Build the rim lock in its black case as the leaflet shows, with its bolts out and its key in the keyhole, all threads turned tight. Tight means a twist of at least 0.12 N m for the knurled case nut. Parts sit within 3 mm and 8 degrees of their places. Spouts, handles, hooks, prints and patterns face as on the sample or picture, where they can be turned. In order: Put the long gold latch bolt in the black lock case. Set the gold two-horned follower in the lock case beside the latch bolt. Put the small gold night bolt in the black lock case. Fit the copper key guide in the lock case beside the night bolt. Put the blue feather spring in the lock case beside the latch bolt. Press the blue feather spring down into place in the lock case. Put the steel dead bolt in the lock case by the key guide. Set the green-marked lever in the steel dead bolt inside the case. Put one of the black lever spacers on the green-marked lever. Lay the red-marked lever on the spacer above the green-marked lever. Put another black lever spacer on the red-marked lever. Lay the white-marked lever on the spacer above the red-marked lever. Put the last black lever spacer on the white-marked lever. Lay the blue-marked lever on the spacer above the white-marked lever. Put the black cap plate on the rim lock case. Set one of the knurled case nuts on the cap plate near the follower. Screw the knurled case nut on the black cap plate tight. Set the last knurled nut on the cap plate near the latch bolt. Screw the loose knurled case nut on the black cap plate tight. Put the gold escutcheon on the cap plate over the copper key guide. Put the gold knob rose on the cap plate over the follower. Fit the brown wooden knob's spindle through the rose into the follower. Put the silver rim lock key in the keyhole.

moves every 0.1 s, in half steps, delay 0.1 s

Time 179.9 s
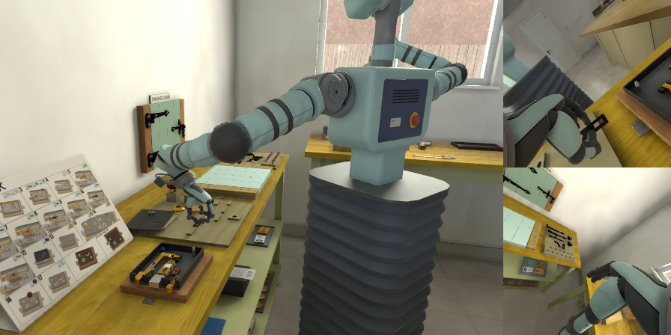C515 R628512652500600499441500581080t513490603i518589604m503590605e701496600 L468601478498599488402500520006t514476591i516452592m505463556e490534438

L473498394e530500468
L473502394e524502476
L473506394500502500500
L474512402
L478516415
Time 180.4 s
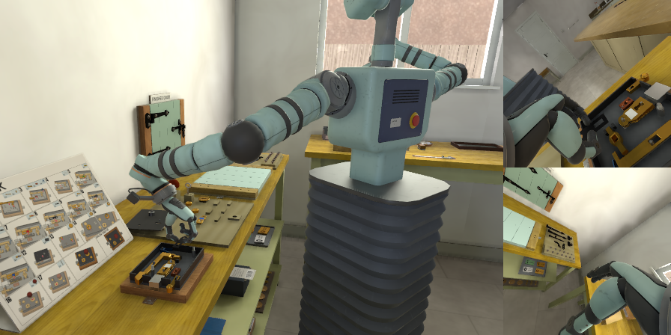C515 R628512652500600499441500581080t513490603i518589604m503590605e701496600 L460602449498599489402500521006t514476591i516452592m505463556e497533430

L485520443498502502500
L495522471
L497514491
L500504500
hold
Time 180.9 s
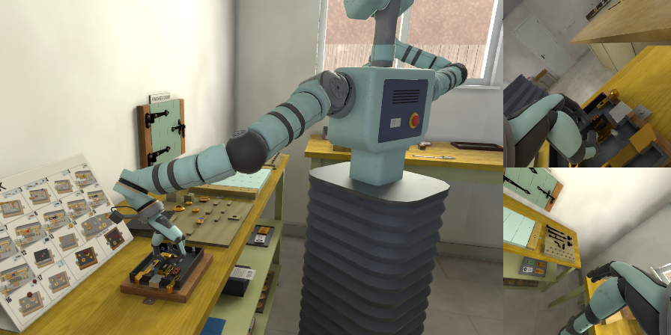C515 R628512652500600500441500581080t513490603i518589604m503590605e701496600 L455607432498599490402500522006t514476591i516452592m505463556e499538431

hold
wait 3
L500498502
hold
hold
L500498502500496500500
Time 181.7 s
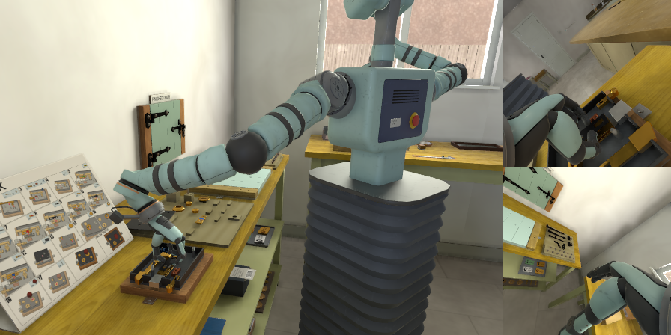C515 R628512652500600499441500581080t513490603i518589604m503590605e701496600 L455607432498599489402500522006t514476591i516452592m505463556e499538431

L499498504500492500500
L500504502500494500500
L500510500t501497498m500499499
L500506500
hold
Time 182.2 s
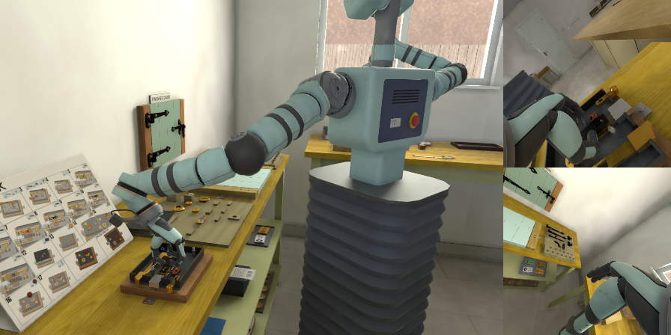C515 R628512652500600499441500581080t513490603i518589604m503590605e701496600 L455609433498599489402500518006t515476591i516452592m505463555e498539432

hold
Lt500498498i500503499
Lt500499500i500501500
Lt500501500i500499500
Lt500502500
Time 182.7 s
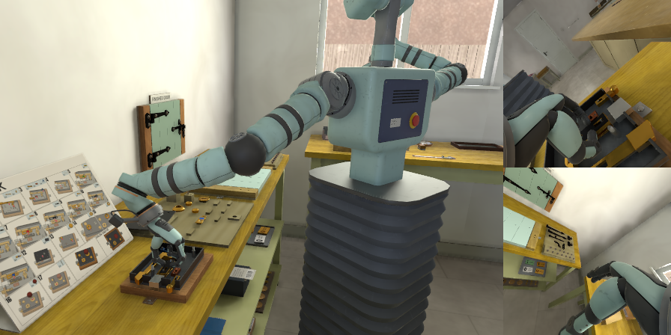C515 R628512652500600499441500581080t513490603i518589604m503590605e701496600 L455609433498599489402500518006t515476591i516452592m505462555e498540432

Lt500503500i500498500
Lt500503500i500497500
Lt499505500i499491500m500501503
Lt499503499i499493499m500501504
Lt500500499m500501506
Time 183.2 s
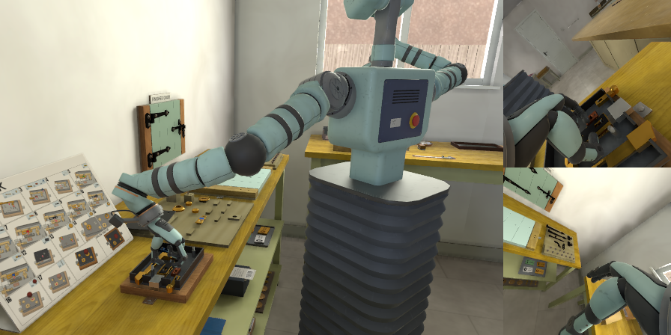C515 R628512652500600499441500581080t513490603i518589604m503590605e701496600 L455609433498599489402500518013t514480591i515446592m505463556e498540432

Lt500497500
Lm500500503
Lm500500502
hold
hold
L503484509500496500500t499503499i499497500
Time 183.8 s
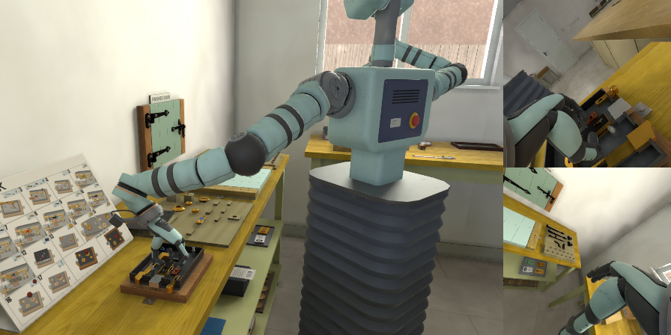C515 R628512652500600499441500581080t513490603i518589604m503590605e701496600 L455609433498599489402500518013t514478591i515443591m505464562e498540432

L505472519500490500500
L510470538498474500500t500503500
L512474559500454500500
L513480567500442500500
L513486565500438500500
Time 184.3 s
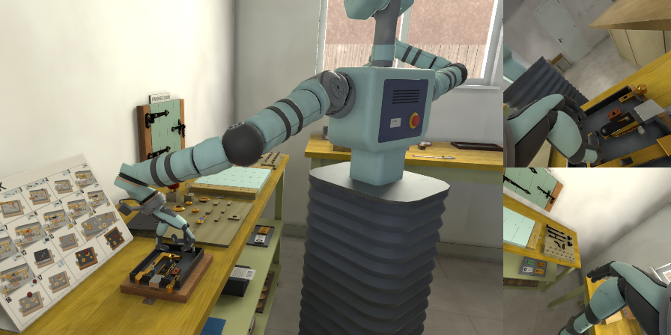C515 R628512652500600499441500581080t513490603i518589604m503590605e701496600 L457603443501599488400500493017t514481591i514440591m505464562e497534431

L512488561500438500500e507500493
L511490557502436498500
L511492553502436498500
L512492551500436500500
L510492548500436500500
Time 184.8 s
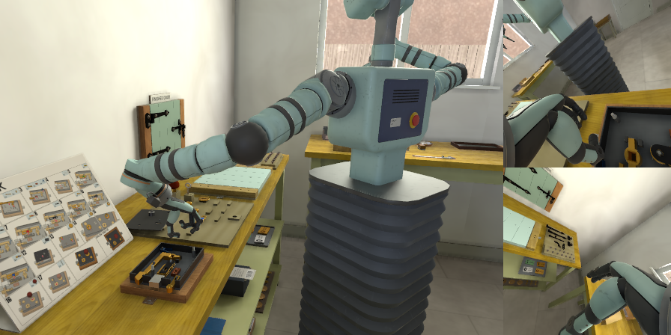C515 R628512652500600499441500581080t513490603i518589604m503590605e701496600 L460601459508599490421500438017t514481591i514440591m505464562e499533428

L508492548502436500500
L508494548502436500500
L508494546502436500500
L507494546502436500500
L507496546502436500500
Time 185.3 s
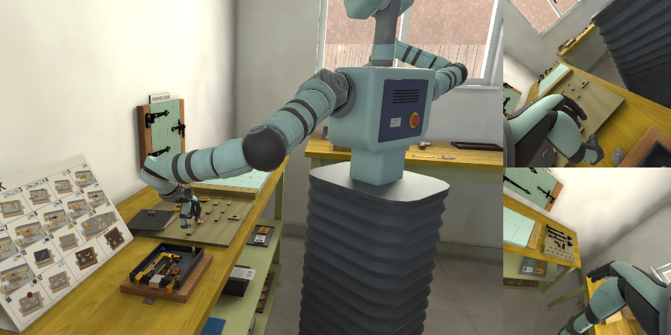C515 R628512652500600499441500581080t513490603i518589604m503590605e701496600 L463600472512599496470500405017t514481591i514440591m505464562e508534422

L507496546500436500500
L507496546500436500500
L506496548502436500500
L506496548502436500500e522496488
L506498550500436500500e515500492
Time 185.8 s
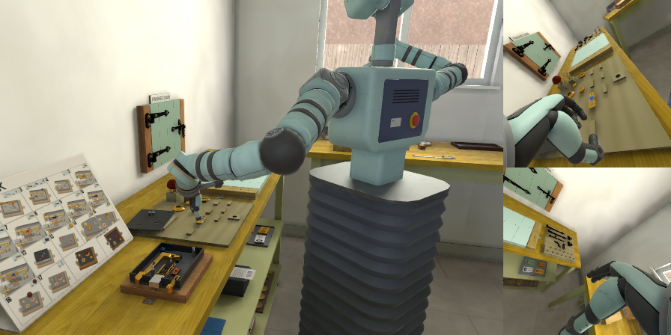C515 R628512652500600499441500581080t513490603i518589604m503590605e701496600 L465599485513599503530499405017t514481591i514440591m505464562e516534417

L506498552500436502500e512514500
L507498554502438500500e518544511
L505498556502438500500e526580527
L498502560502436500500e527602547
L494506562502436502500e519608566
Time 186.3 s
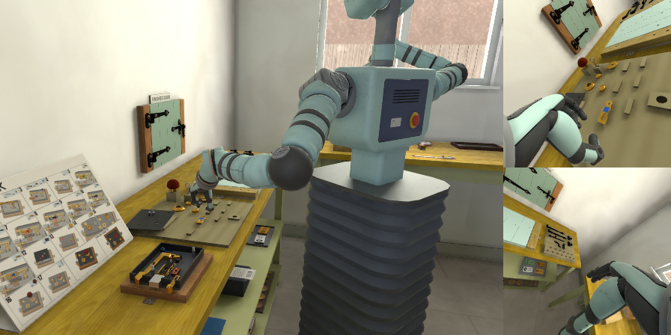C515 R628512652500600499441500581080t513490603i518589604m503590605e701496600 L467600500509599510578499438017t514481591i514440591m505464562e521543419

L486516557500440502500e513602579
L480528547500448500500
L485532530500466500500
L492530511500484500500
L498518500500494500500
